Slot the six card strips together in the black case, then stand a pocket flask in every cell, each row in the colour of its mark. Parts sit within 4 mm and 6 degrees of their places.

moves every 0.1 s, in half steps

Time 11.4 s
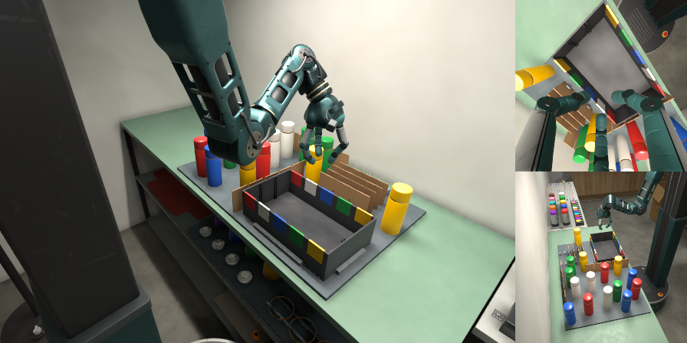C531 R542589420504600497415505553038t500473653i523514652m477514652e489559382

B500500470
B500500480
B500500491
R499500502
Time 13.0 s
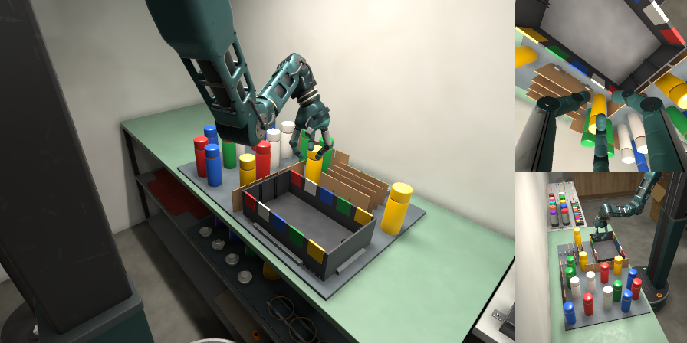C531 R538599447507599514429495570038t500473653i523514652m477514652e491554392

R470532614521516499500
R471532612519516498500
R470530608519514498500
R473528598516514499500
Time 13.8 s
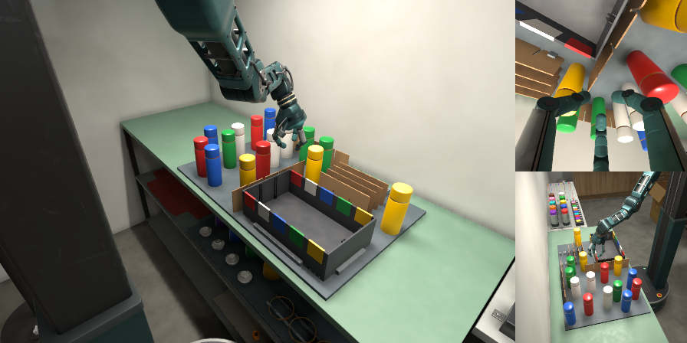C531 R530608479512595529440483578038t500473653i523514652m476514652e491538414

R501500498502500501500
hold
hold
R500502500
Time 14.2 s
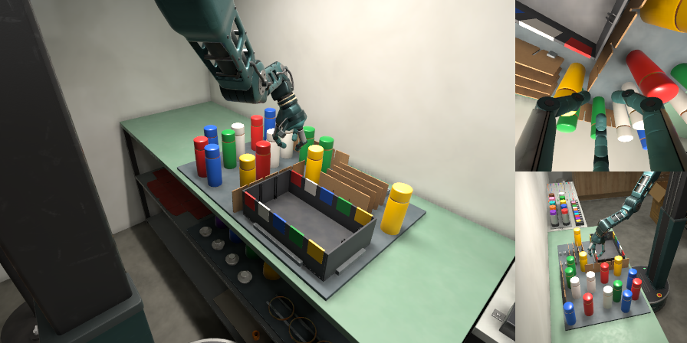C531 R530608479511595530440482578038t500473653i523514652m476514652e491538414

R500512500e498512499
R500526500e498528499
R499542497e498542499
R500550500e500542500
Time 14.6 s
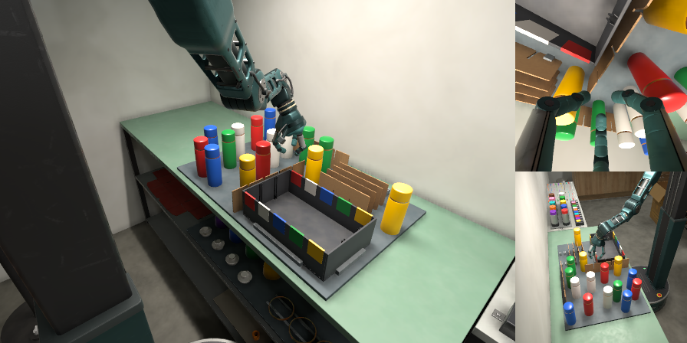C531 R530614479511595530440482578038t500473653i523514652m476514652e491543414

R500554500e499542502
R502546501e499542502
R500534500e499546497
R500516500e499532497
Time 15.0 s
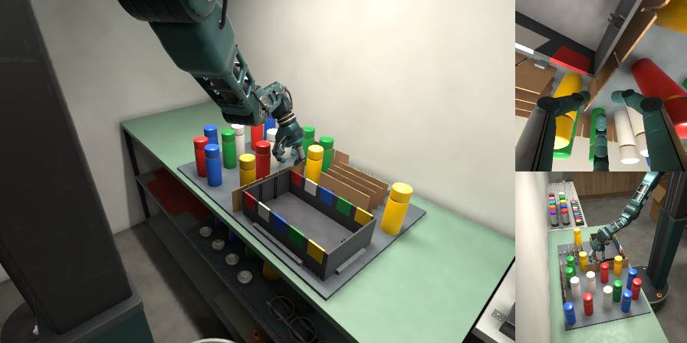C531 R530623479511595530440482578038t500473653i523514652m476514652e492552414

hold
hold
hold
hold
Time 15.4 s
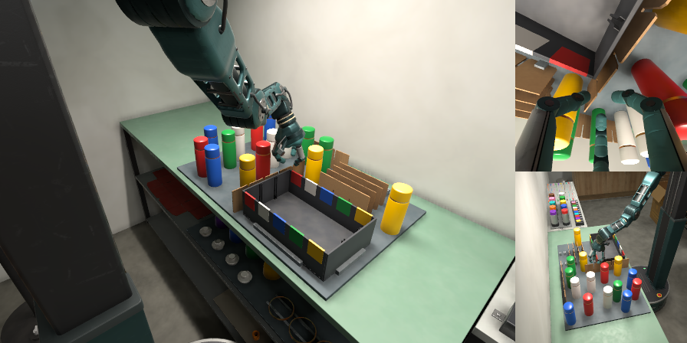C531 R530623479511595530440482578038t500473653i523514652m476514652e491554414

R500516500t500503500i498499500m502499500
R500532500t500505500i496498500m504498500
R498542499t500505500
R500538500t500505500i496498500m504498500
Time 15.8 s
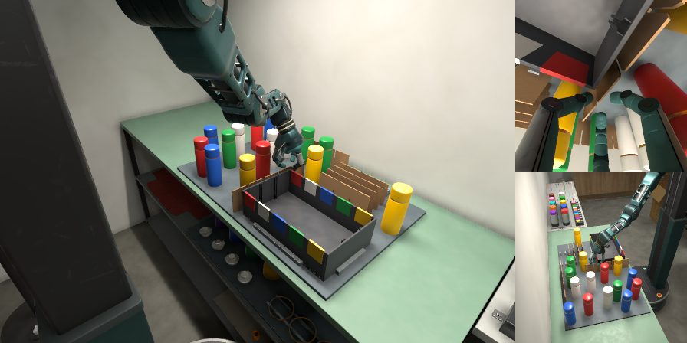C531 R530629479511595530440482578030t500478653i520512652m480512652e492552415

R500524500t500505500i496498500m504498500
Rt500505500i496498500m504498500
Rt500505500i496497500m504497500
Rt500505500i496497500m504497500
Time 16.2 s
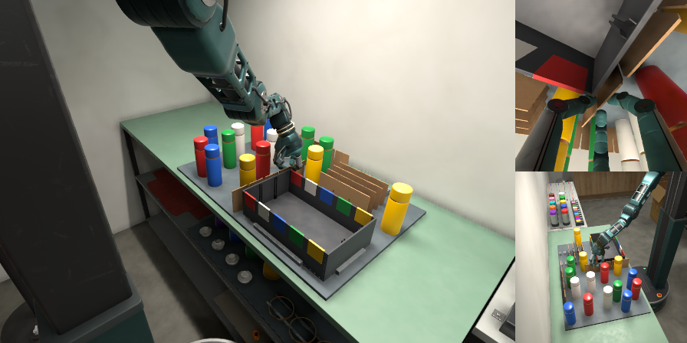C531 R530631479511595530440482578019t500484653i516509653m484509653e492550417

Rt500505500i496497500m504497500
Rt500505500i495497500m505497500
Rt500505500i495497500m505497500
Rt500506500i495497500m505497500
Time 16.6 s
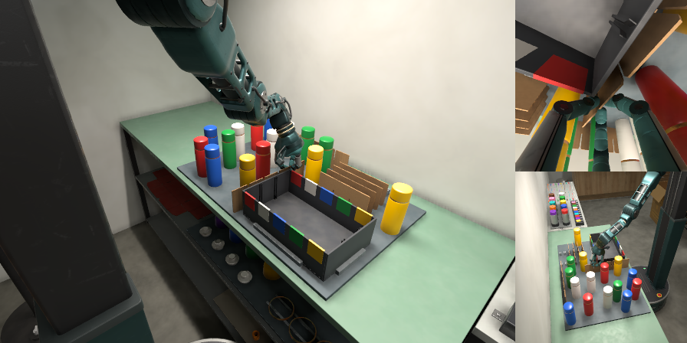C531 R530631479511595530440482578008t500489653i511506653m488507653e492550417

Rt500500499i495497500m506497500
Ri499500499m506496499
Rt500504498i497499498m504498498
R500498500t500514494i488493492m513493491
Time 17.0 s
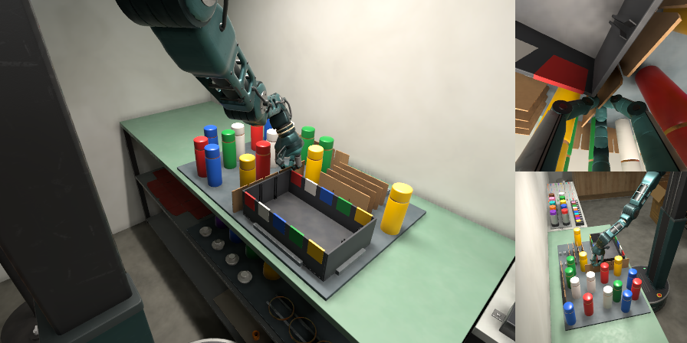C531 R530631479511595530440482578003t500489653i508505652m492504653e492550417

R500480500t500522489i478487484m522487483
R500454500t500526484i472484478m527484477
R500420500i474485479m526485478
R499394497
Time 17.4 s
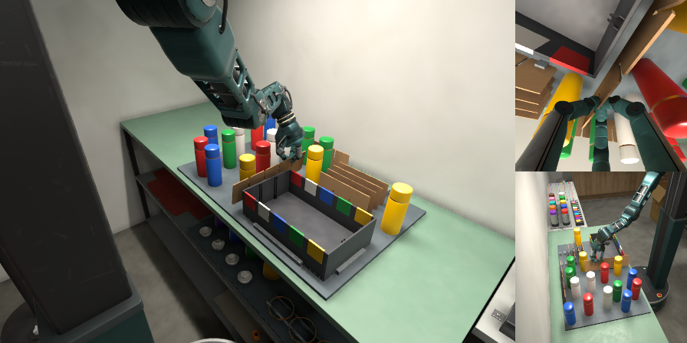C531 R530619479512595530440482578000t500490653i506503651m494503651e491554414

R497382492499492497500
R493384483499482497500
R489414468496468498500
R487444454495456497500
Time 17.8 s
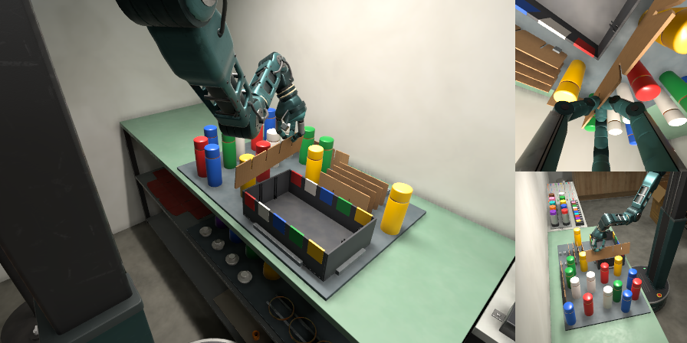C531 R528599475508595531428484568000t500490653i506503651m494503651e490558410

R484474446494448495500
R484488446495446496500
R484500446495446496500t500526484i476486481m526485478
R483502447495448496500
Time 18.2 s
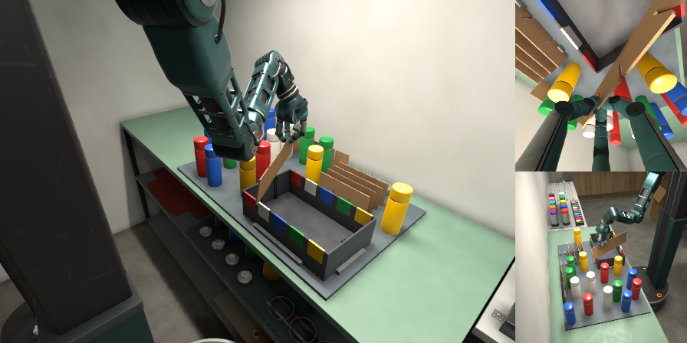C531 R524597463500596529408489537000t500490653i506503651m494503651e487566399

R481504447496446494500
R481502447496446494500
R481504447498446495500
R483504447498448495500
